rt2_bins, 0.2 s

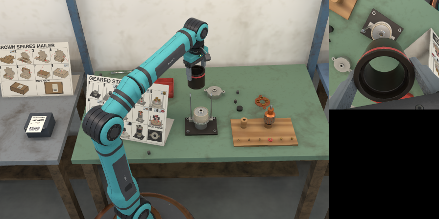R 300 -431 337, 0 0 -100, -40 91 0, 80. Base. Camera -961 81 1391, 71 -20 -68, -33 -94 -7

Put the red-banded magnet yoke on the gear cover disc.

0 123 123 94 128 128 128 93 128 128 128
